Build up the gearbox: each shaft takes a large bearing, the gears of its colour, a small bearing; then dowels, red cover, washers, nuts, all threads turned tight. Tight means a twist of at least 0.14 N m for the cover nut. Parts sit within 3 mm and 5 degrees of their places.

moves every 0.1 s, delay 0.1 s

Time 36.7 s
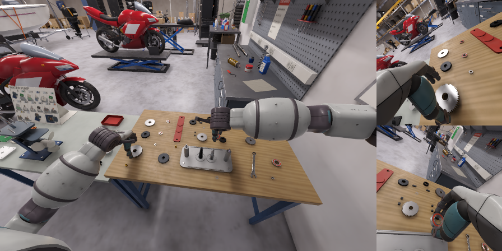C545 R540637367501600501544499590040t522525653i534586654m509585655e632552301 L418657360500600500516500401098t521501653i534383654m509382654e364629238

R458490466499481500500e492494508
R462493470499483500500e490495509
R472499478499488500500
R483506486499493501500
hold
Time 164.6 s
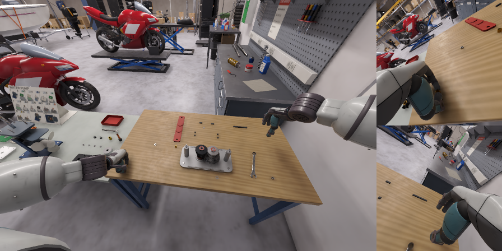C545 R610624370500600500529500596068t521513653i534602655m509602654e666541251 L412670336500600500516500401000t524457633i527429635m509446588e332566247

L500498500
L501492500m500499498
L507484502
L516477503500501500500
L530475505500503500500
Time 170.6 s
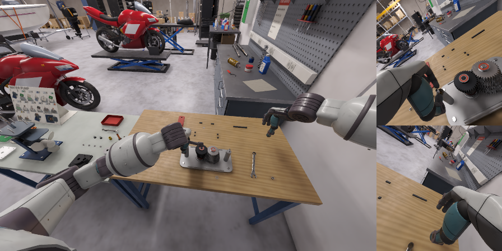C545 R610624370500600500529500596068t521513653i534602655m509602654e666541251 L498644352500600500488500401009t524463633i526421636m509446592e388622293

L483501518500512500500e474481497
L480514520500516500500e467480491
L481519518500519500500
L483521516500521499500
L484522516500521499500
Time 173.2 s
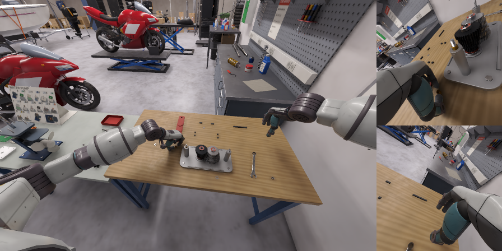C545 R610624370500600500529500596068t521513653i534602655m509602654e666541251 L481670370500600500424500435009t524463633i526420636m509446593e368608287

hold
L500502498
hold
L500502498i499499500
Li499499501
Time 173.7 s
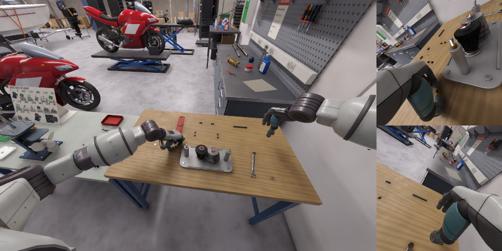C545 R610624370500600500529500596068t521513653i534602655m509602654e666541251 L481670369500600500424500435009t524463633i526420635m509446593e368609287

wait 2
Lt500497500i500503501
Lt500495500i500504500
Li501505500
Li501504500
Lt500498500i500504501
Lt500498500i500504501
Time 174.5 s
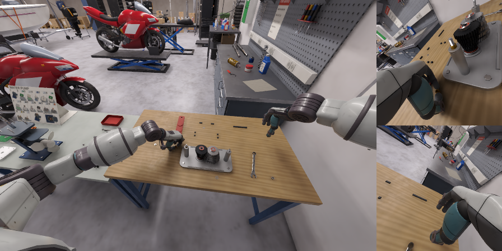C545 R610624370500600500529500596068t521513653i534602655m509602654e666541251 L481670369500600500424500435002t524458633i527425635m509446593e368609287

Lt500497500i500504501
Lt501500499i500499500
Lt501498498i500501499m500500497
Lm500501496
Li500502500m500501496
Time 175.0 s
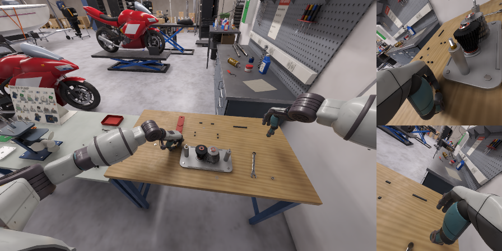C545 R610624370500600500529500596068t521513653i534602655m509602654e666541251 L481670369500600500424500435000t524457633i527428634m509446592e368609287

Lt500498500m500500496
Lm500500496
Lm500500497
Lm500499497
hold
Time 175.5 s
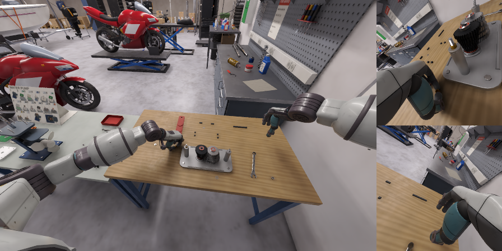C545 R610624370500600500529500596068t521513653i534602655m509602654e666541251 L481670369500600500424500435000t524457633i527428635m509447585e368609287

L499497500
L499490500
L500479500
L501469499i500503499m500500499e495487506
L506459497500498500500e497486509
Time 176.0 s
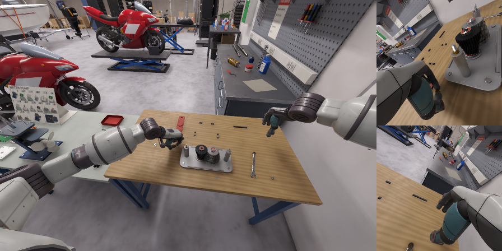C545 R610624370500600500529500596068t521513653i534602655m509602654e666541251 L481665369500600500424500435000t524457633i527428635m509445584e368607288

L513453496499495500500e502489512
L526455491499491500500
L536461488499488500500
L544468484500486500500
L546471484500486500500
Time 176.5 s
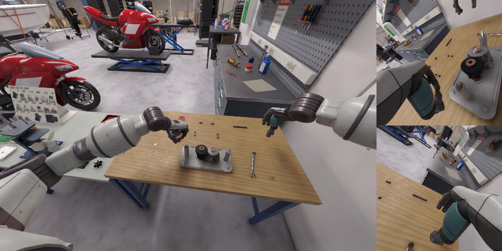C545 R611625370500600500529500596068t521513653i534602655m509602654e666541251 L492644366500600499434500425000t524457633i527429635m509445583e371605294

L549475483500486500500
L550480482500485501500
L552487482500485501500e557519526
L554493481500486501500e561518523
L555498481500486501500e564519519
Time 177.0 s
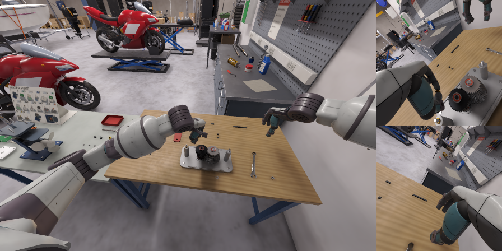C545 R610624370500600500529500596068t521513653i534602655m509602654e666541251 L516634357500600500455500411000t524457633i527429635m509445583e394614306

L555499481500486500500e567518515
L554501481500485500500e568516512
L553502481500486501500e568513509
L550503482501487501500e564510505
L543505484501489501500e555508501
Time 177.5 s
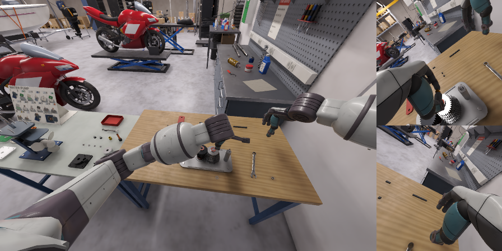C545 R610624370500600500529500596068t521513653i534602655m509602654e666541251 L543633348500600499478499402000t524457633i527429635m509445583e427622313

L530509489500492500500
L517510494500496500500
L506508498
hold
hold
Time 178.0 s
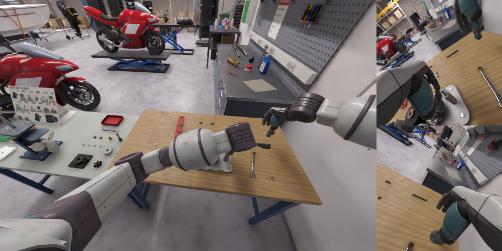C545 R610624370500600500529500596068t521513653i534602655m509602654e666541251 L554637344500600500488500401000t524457633i527429635m509445583e443626312

hold
hold
L505502501
L508504503
L507506503
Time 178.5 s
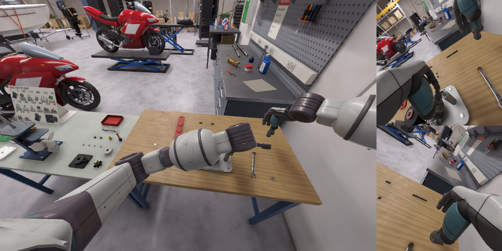C545 R610624370500600500529500596068t521513653i534602655m509602654e666541251 L555637344500600500488500401000t524457633i527429635m509445583e444626312

L502507501
L500507500
L499507500
L500507500
L500507500
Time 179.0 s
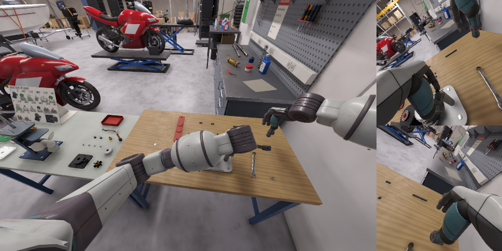C545 R610624370500600500529500596068t521513653i534602655m509602654e666541251 L556641345500600500488500401000t524457633i527429635m509445583e445627311

L500507500
L500507500
L500508500
L500507500
hold
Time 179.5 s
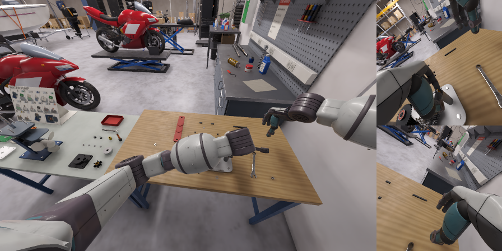C545 R610624370500600500529500596068t521513653i534602655m509602654e666541251 L556644345500600500488500401000t524457633i527429635m509445583e444628310

hold
hold
Lt500499500
Lt500501500i500501500
Li500499500
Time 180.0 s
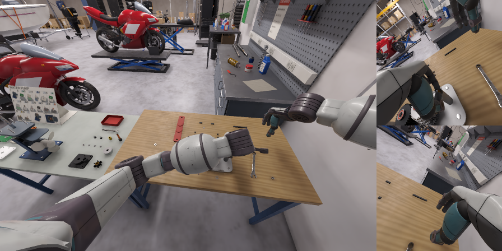C545 R610624370500600500529500596068t521513653i534602655m509602654e666541251 L556645345500600500488500401000t524457633i527429635m509445583e443629309

Lt500501500
Lt500501500i500498500
Lt500502500
Lt500505500i499495500
Li499495500
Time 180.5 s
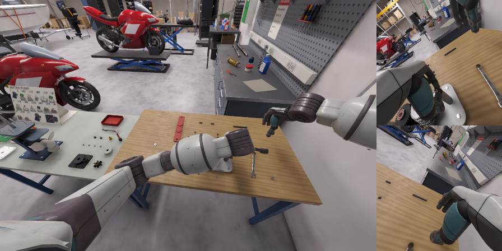C545 R610624370500600500529500596068t521513653i534602655m509602654e666541251 L556645344500600500488500401002t524459633i527428634m509445583e443629309

Lt501504501i499495501
Lt501503501i500499501
Li500501500
Lt500499500i500501500m500500503
Lt500497500
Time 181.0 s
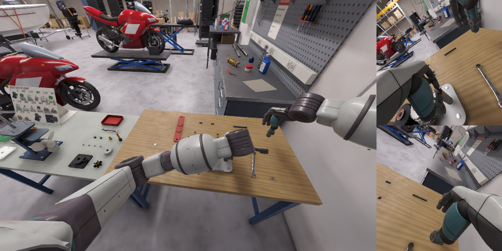C545 R610624370500600500529500596068t521513653i534602655m509602654e666541251 L556645344500600500488500401010t524464634i526423635m509445583e443629309

L500500500m500500503
hold
L500498501t500501499i500498499m500500502
L498488502t499505499i499493499m500500504e501493507
L495477505500499500500t500510499i499490500m500500505e501489511
L487472513500494500500t500511500i499489500e500488511
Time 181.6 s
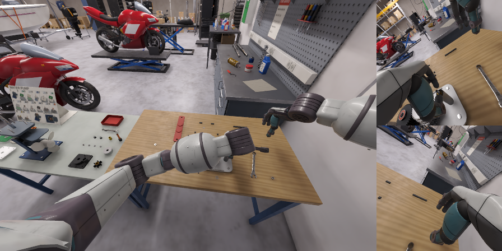C545 R610624370500600500529500596068t521513653i534602655m509602654e666541251 L555642345500600500488500401013t524466633i526418634m509446589e443628310

L478475522500488500500i499492500m500500503e495483514
L471484528500483500500e488480517
L467493532500480501500e487485512
L466502532499479501500e490495504
L468504532500479500500e490495503
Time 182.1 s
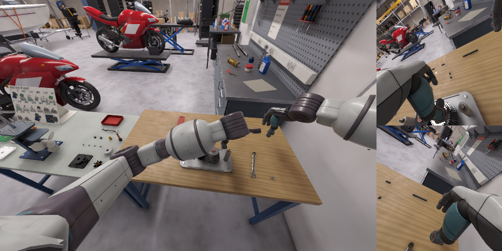C545 R610625370500600500529500596068t521513653i534602655m509602654e666541251 L543634357500600500513500401027t524475633i525408635m509446593e440620317

L469507531500479500500e482479514
L468509531500479501500e477465523
L468511531500479501500e477462524
L468515530500479500500e482469518
L469515530500480500500e486475513
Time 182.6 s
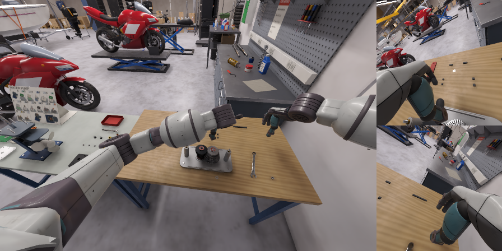C545 R610625370500600500529500596068t521513653i534602655m509602654e666541251 L527639372500600500547500412027t524475633i525408635m509446593e431610323

L470514530500480500500e489478510
L470515529500480500500e493482508
L470516529500479500500e495487507
L469515530500479500500e497489506
L469516530500479500500e499492505
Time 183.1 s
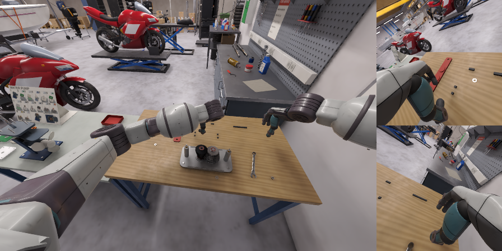C545 R610625370500600500529500596068t521513653i534602655m509602654e666541251 L512646387500600500575500434027t524475633i525408635m509446593e425600328

L469514530500480501500e501493504
L469515530500480501500e504496503
L469515529500480500500e506499502
L470516529501479500500e508501501
L471517529501479500500e511502501
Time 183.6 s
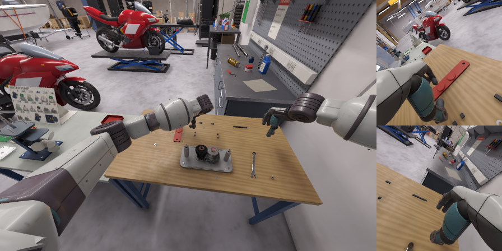C545 R610624370500600500529500596068t521513653i534602655m509602654e666541251 L496654402500600499594499465027t524475633i525408635m509446593e426597330

L473519527501481500500e513502501
L479518520500486500500
L486517512501492501500
L494511505501497501500
hold
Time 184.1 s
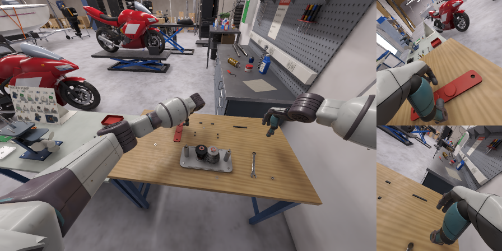C545 R610625370500600500529500596068t521513653i534602655m509602654e666541251 L485663413500600499599500489027t524475633i525408635m509446593e432598330

hold
hold
hold
L500504501
L501508502
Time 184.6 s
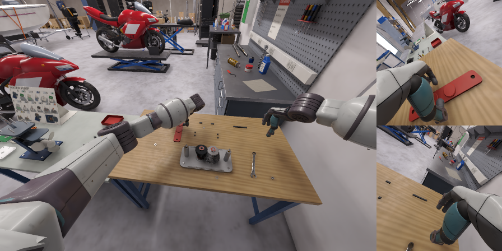C545 R610625370500600500529500596068t521513653i534602655m509602654e666541251 L485663413500600500599500489027t524475633i525408635m509446593e432598330

L501511502
L500510502
L500509501
L500509500
L500506500
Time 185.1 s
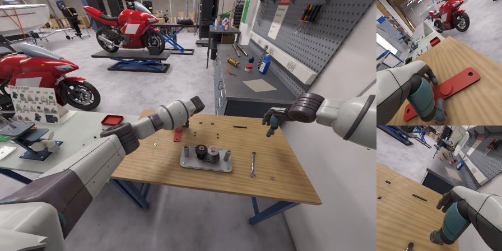C545 R610625370500600500529500596068t521513653i534602655m509602654e666541251 L486668414500600500599500489027t524475633i525408635m509446593e434600330

hold
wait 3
Lt500497500i500503500
Lt500495500i501504500
Li501504500
Lt500501500i500500501
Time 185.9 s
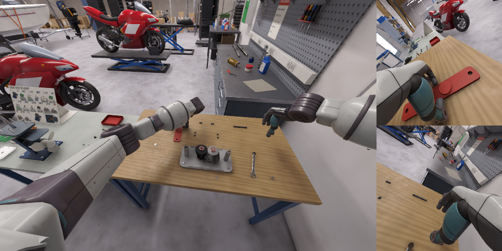C545 R610625370500600500529500596068t521513653i534602655m509602654e666541251 L486669414500600500599500489025t524473633i525410635m509446593e434601329

Lt500494498i500506498m500500498
Lt501488496i502512496m500501496
Lt501488497i502511497
Lt501487496i502512496m500500496
Lt501486496i502513496m500500496
Lm500500496
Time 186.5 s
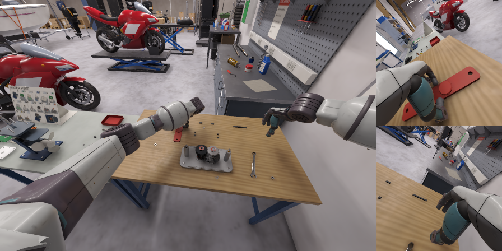C545 R610625370500600500529500596068t521513653i534602655m509602654e666541251 L486669414500600500599500489024t524473633i525411635m509446588e434601330

Lt501485495i502514495m500500496
hold
Lt501484495i502515495m500499497
L500500500
L500496500t501483495i502516494m500499498
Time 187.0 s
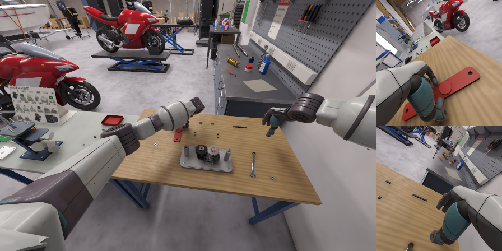C545 R610625370500600500529500596068t521513653i534602655m509602654e666541251 L486669414500600500599500489024t524473634i525411635m509446582e434601330

L501490498
L504481494500503500500t502482493i503517493m500499498
L508474489500508500500e485492502
L511473482500513500500e480492501
L514475478500517500500e478493500
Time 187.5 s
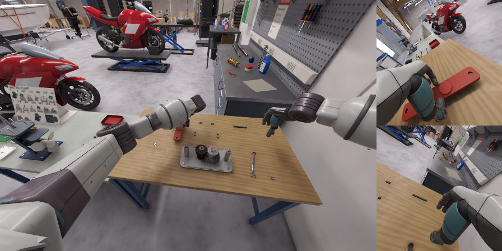C545 R610624370500600500529500596068t521513653i534602655m509602654e666541251 L488661410500600500598500482025t525473634i525411635m509444579e431599330

L516478475499519500500e479494498
L518480474499520500500e481494499
L518481473499520500500e482494499
L518482473499519500500e483494499
L517481474499519500500e485493499
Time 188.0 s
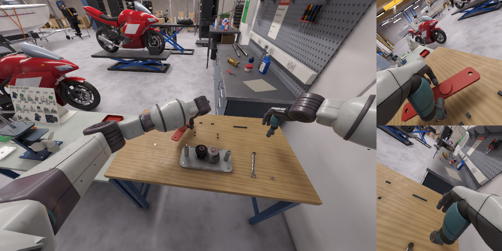C545 R610625370500600500529500596068t521513653i534602655m509602654e666541251 L496651398499600500587501451025t525473634i525411635m509444579e421596329

L518481474499519499500e486491500
L518481473499520499500
L518482473500520500500
L517481474500520500500
L518481474499519500500
